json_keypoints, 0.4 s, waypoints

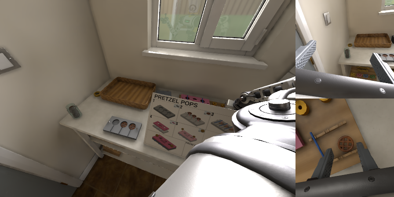R 129 -726 59, 12 -30 -95, -93 -37 0, 47. L 339 423 423, 77 -63 -7, -61 -71 -35, 110. Base. Head -36 42. Camera 108 -49 574, 60 -44 -67, -59 -81 0
{"right": {"points": [115.0, -690.5, 172.8, 160.9, -713.8, 59.2, 98.1, -738.5, 59.0]}, "left": {"points": [246.5, 498.9, 431.7, 299.4, 377.0, 400.4, 378.9, 469.1, 446.2]}, "base": [0.0, 0.0, 0.000], "head": [-0.630, 0.733]}

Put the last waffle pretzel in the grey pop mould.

{"right": {"points": [120.1, -701.6, 137.4, 165.0, -726.2, 23.7, 101.9, -750.1, 24.0]}, "left": {"points": [246.5, 498.9, 431.7, 299.4, 377.1, 400.4, 378.9, 469.2, 446.2]}}
